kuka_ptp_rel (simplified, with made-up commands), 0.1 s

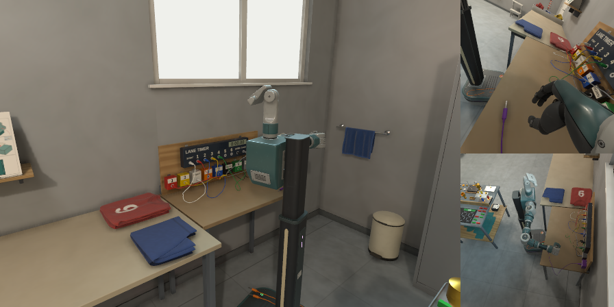R joints 102 104 -111 83 -55 90 96, 279 -515 945, -20 9 -97, 42 91 0, 28, tips 15 25 124, 24 68 125, 6 69 125, -10 40 66, -22 39 59. Torso joints 707. Base. Camera -601 1145 1556, 59 -76 -26, -79 -61 0

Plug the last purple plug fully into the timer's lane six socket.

PTP_REL {A1 -0.65, A2 2.14, A3 0.33, A4 1.61, A5 -0.40, A6 -2.60, A7 2.37}
GRIP(28.2)
